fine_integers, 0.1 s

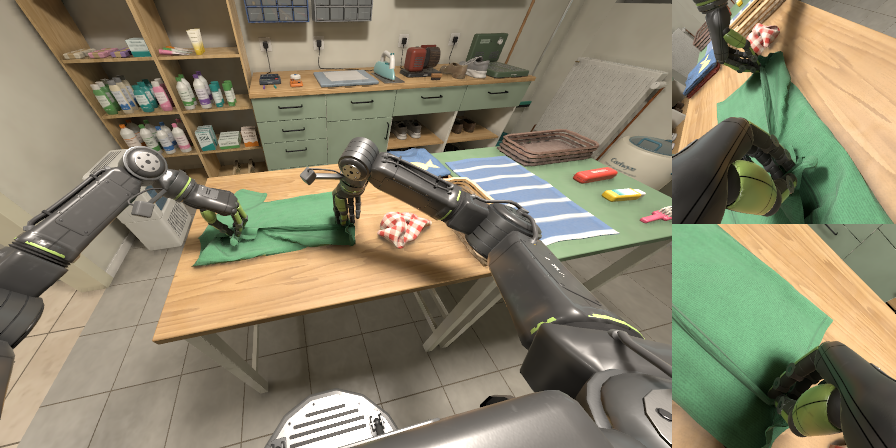R 530 -128 34, -27 -1 -96, 96 1 -27, 0, tips 15 50 120, 25 54 126, 3 55 126, -12 48 122, -28 49 109. L 547 167 45, 1 0 -100, 0 100 0, 0, tips 17 -45 122, 22 -61 126, 3 -59 125, -12 -53 122, -27 -54 110. Base. Head -12 45. Camera 103 -16 471, 69 -15 -71, -21 -98 0
52997,-12756,3383,-20650,-20863,2931,0,1504,5000,12025,2479,5436,12607,332,5455,12574,-1243,4772,12181,-2753,4916,10934,54663,16697,4454,-36,31292,26,0,1721,-4516,12166,2198,-6053,12579,326,-5865,12536,-1239,-5307,12185,-2713,-5444,10956,0,0,0,-2085,7855

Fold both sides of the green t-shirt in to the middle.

52882,-12788,3670,-20651,-20864,2934,0,1930,7100,10804,1915,3426,11649,439,4454,12057,-1243,4766,12182,-2731,4946,10936,54359,16708,4932,-40,31290,27,0,1962,-7001,10828,1974,-4027,11753,408,-4915,12104,-1232,-5328,12160,-2703,-5442,10957,-1,23,3,-2091,7854
